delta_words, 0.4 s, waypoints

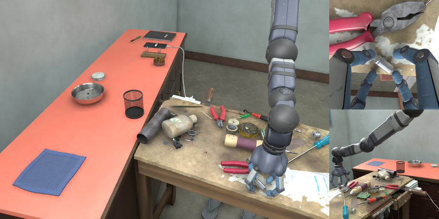R 295 649 502, -1 100 -2, 45 -2 -89, 50, tips 0 -33 147, 33 0 146, 0 33 146, -33 0 147. Base. Camera 667, 0 59 81, 100 0 0

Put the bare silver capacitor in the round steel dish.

R close 10t500507500i495500500m500495500r507500500 B500500500
